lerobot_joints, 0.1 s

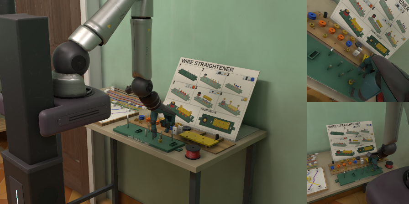R joints 8 49 -4 132 -13 -39 4, 427 -37 48, 0 0 -100, 100 0 0, 31, tips 15 15 124, 15 79 125, 6 43 74, -9 40 66, -22 39 60. Torso joints 768. Base. Camera -634 -1068 632, 67 68 -30, 71 -70 0
{"j1.pos": 8.1, "j2.pos": 49.2, "j3.pos": -3.6, "j4.pos": 132.1, "j5.pos": -13.3, "j6.pos": -38.7, "j7.pos": 4.0, "grip.pos": 32, "thumb_x.pos": 14.6, "thumb_y.pos": 15.4, "thumb_z.pos": 124.4, "index_x.pos": 15.0, "index_y.pos": 78.6, "index_z.pos": 125.2, "middle_x.pos": 6.3, "middle_y.pos": 43.4, "middle_z.pos": 73.9, "ring_x.pos": -9.5, "ring_y.pos": 40.1, "ring_z.pos": 66.1, "little_x.pos": -21.7, "little_y.pos": 39.2, "little_z.pos": 59.8, "t1.pos": 767.8, "forward.pos": 0.0, "left.pos": 0.0, "turn_left.pos": 0.0}

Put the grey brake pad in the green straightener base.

{"j1.pos": 3.5, "j2.pos": 47.1, "j3.pos": -3.6, "j4.pos": 126.0, "j5.pos": -5.6, "j6.pos": -30.2, "j7.pos": 5.6, "grip.pos": 32, "thumb_x.pos": 14.7, "thumb_y.pos": 15.0, "thumb_z.pos": 124.4, "index_x.pos": 15.0, "index_y.pos": 79.4, "index_z.pos": 125.2, "middle_x.pos": 6.4, "middle_y.pos": 43.4, "middle_z.pos": 74.1, "ring_x.pos": -9.5, "ring_y.pos": 40.0, "ring_z.pos": 65.6, "little_x.pos": -21.6, "little_y.pos": 39.2, "little_z.pos": 59.9, "t1.pos": 767.7, "forward.pos": 0.0, "left.pos": 0.0, "turn_left.pos": 0.0}
